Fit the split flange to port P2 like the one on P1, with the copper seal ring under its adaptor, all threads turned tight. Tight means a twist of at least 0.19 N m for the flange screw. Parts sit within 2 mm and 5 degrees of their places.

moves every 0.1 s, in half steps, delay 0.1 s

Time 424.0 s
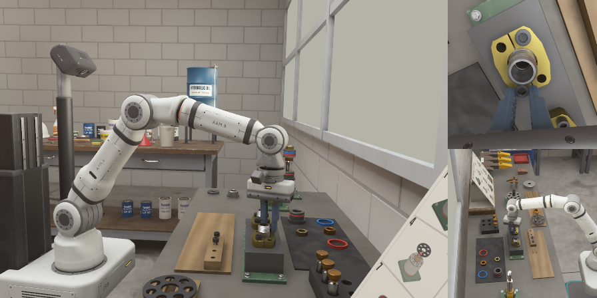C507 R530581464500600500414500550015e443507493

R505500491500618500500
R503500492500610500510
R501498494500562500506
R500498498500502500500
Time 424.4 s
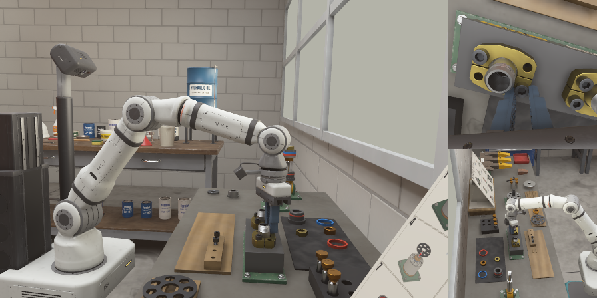C507 R531581463500600500480500598016e444508493

R498500504500442500500
R497500506500404500500
R495500509500386500500
R495500507500382500500
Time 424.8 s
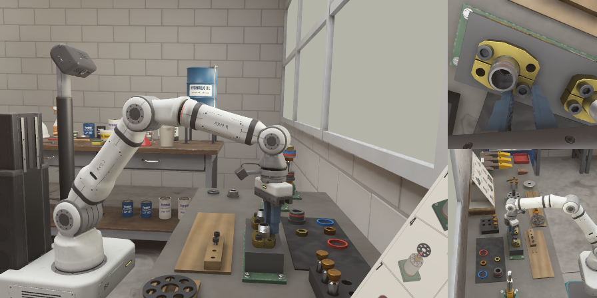C507 R531581463500600500452500588021e444508493

R494500505500382500500
R492500503500382500500
R490498501500382498500
R490498501500390498500
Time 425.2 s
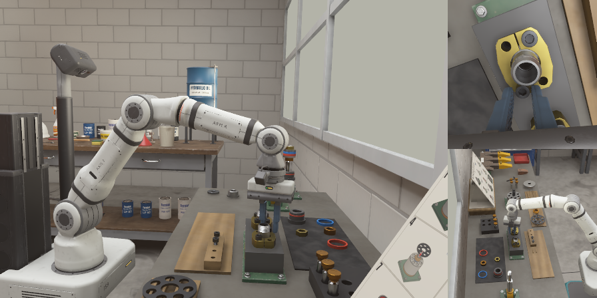C507 R530581464500600500402499521021e443507493

R494498501500430500500
R498500500498472500500
hold
R500500500500500500500
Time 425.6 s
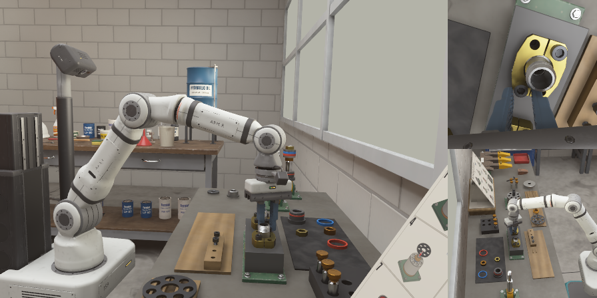C507 R528581464500600500405500469021e441506494

R500500500500502500491
R502500500500510500500
R502498502500526500500
R504498502502562500500
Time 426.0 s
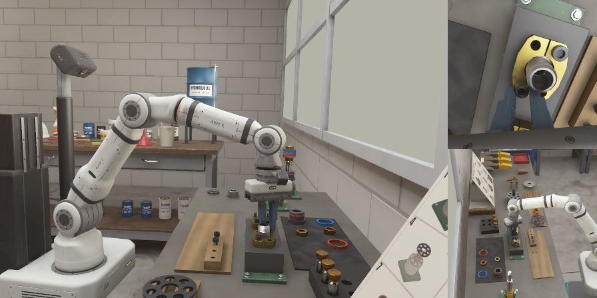C507 R529581464500600499404500471016e442506494

R508498501502596500500
R508498499500614500495
R510498497500618500500
R508498495500618500500
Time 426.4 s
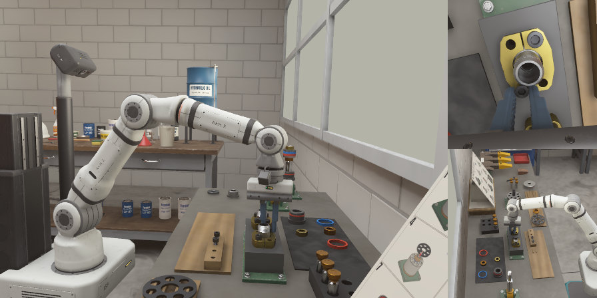C507 R530581464500600500405500531016e443507494

R507498493500618500500
R505498493500618500500
R505498491500608498510
R504498496500560498505
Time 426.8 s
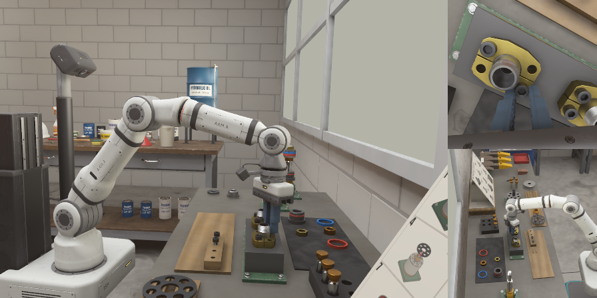C507 R531581463499600500462500592015e444508493

R502498498500502498500
R500498502500444500500
R497500506500404500500
R495500509500386500500
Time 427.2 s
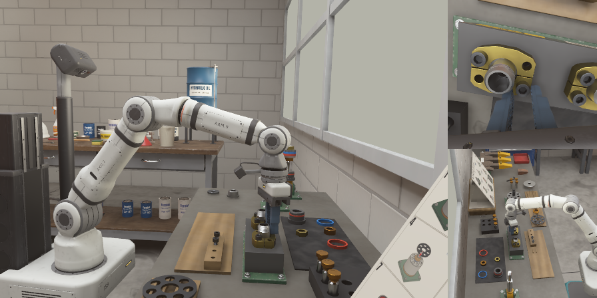C507 R531581462500600500471500596020e444508493

R495500507500382500500
R492498505500382500500
R492498503500382500500
R490498501500382500500
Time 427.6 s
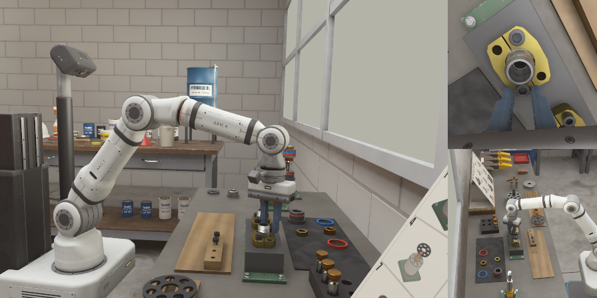C507 R530581464500600500409500542020e443507493

R492500499500390500491
hold
R500498500500498500500
R504500502500556500500
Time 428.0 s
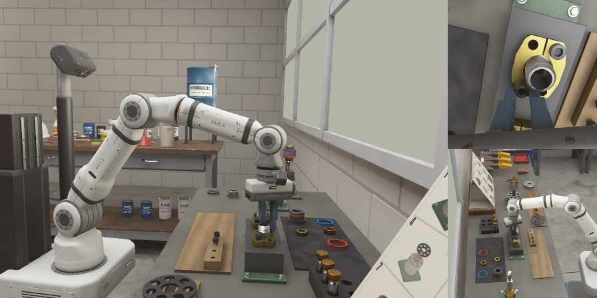C507 R529581464500600500404500474016e442506494

R506500501500596500500
R508498499500614500495
R508498497500618500500
R508498495500618500500
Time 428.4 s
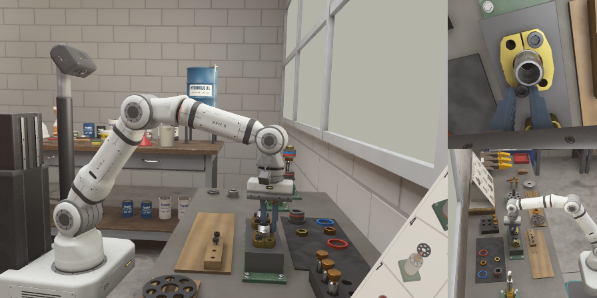C507 R530581464499600500405500531015e443507493

R507498493500618500500
R507498493500618500500
R505498491500610498510
R504498496500562498505
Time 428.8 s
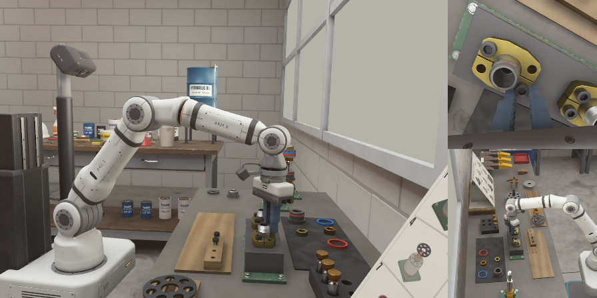C507 R531581463499600500461499592015e444508493

R504498498500502498500
R498500502498444500500
R497500506498406500500
R495500509500388500500
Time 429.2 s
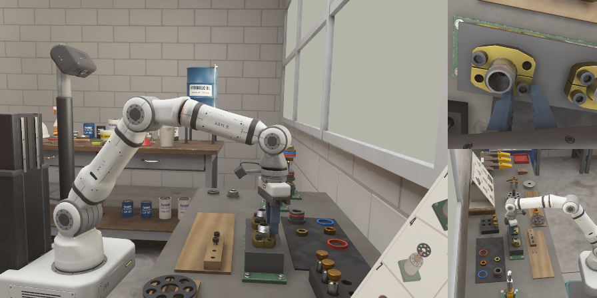C507 R531581462500600500471500596020e444508493

R495500507500384500500
R492500505500384500500
R492498503500384500500
R492500501500384500500
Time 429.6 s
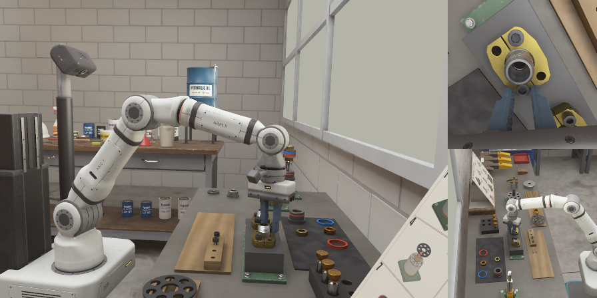C507 R530581464500600500410500543020e443507493

R492500501500392500500
R494498501500432500500
R498498500500474500500
hold
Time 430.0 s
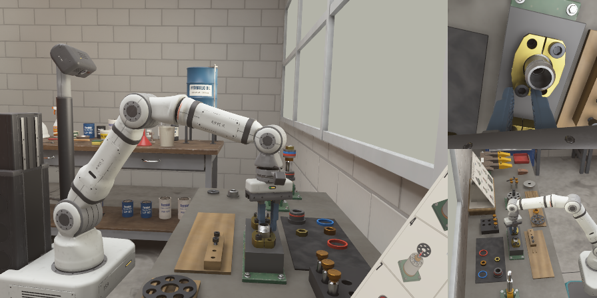C507 R529581464500600500403500474020e442506494

hold
R502500500500510500491
R502500500500524500500
R504500500500556500500
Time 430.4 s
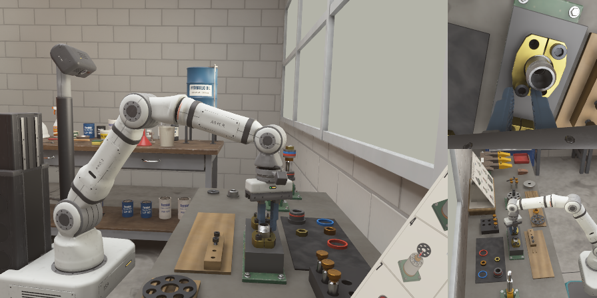C507 R529581464500600500403500475020e442506494

R506500501500586500500
R508500499500600500500
R508500497500604500495
R508500497500604500500
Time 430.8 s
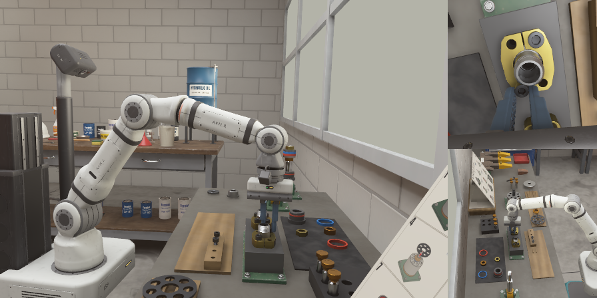C507 R530581464499600500404500528015e443507494

R508500495500604498500
R507500493500604498500
R505500493500594498510
R504498496500552498506
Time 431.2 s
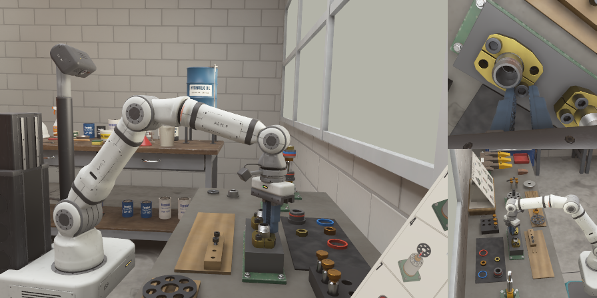C507 R531581463499600500450500587015e444508493

R502498500500500500500
R500498502500450500500
R498498502500414498500
R496498502500398498500
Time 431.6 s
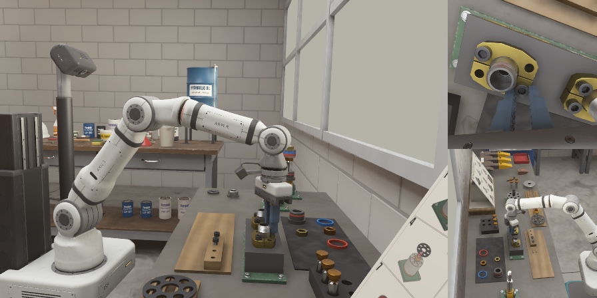C507 R531581463499600500457500590015e444508493

R496498500500396498500
R494498501500396500500
R492498501500396500500
R494498499500398500500
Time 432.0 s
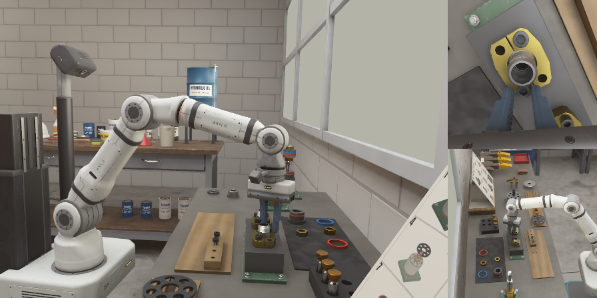C507 R530581463500600500408500538021e443507493

R496498498500406500479
R498498498500440500500
R500498500500476500500
hold
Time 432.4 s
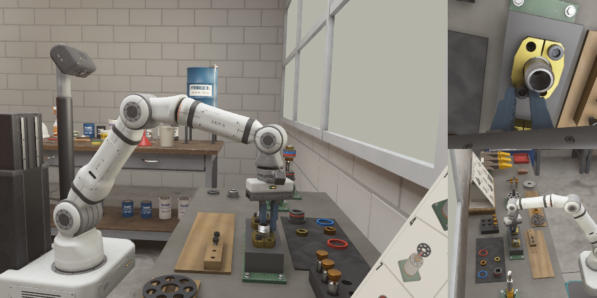C507 R529581463500600500403500477015e442507493

R502500500500506500500
R502500500500534500500
R504498500500562500500
R504498500500578500500
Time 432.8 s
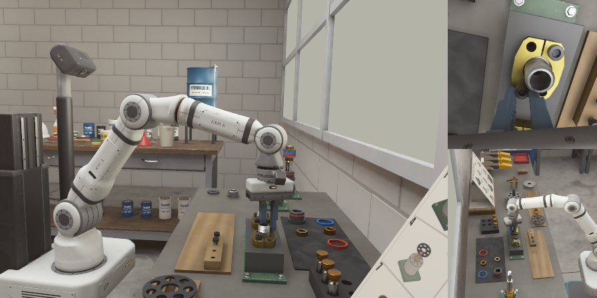C507 R529581463500600500401500484015e442507493

R504498500500582500500
R504498498500582500500
R504498498500584500500
R504498498500596500500
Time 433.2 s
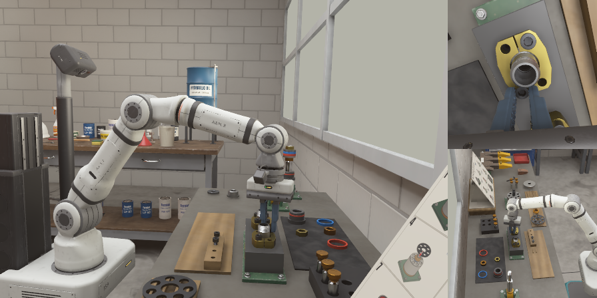C507 R530581463500600500408500539015e443507493

R504498496500602500500
R504498498500570500500
R502498498500530500500
hold
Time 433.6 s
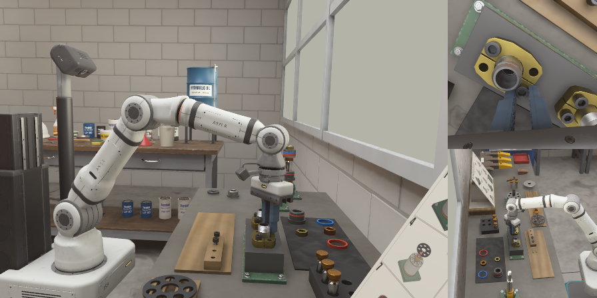C507 R530581463500600500447500585015e443507493

hold
R502498498500502500510
R502498498500502500506
hold
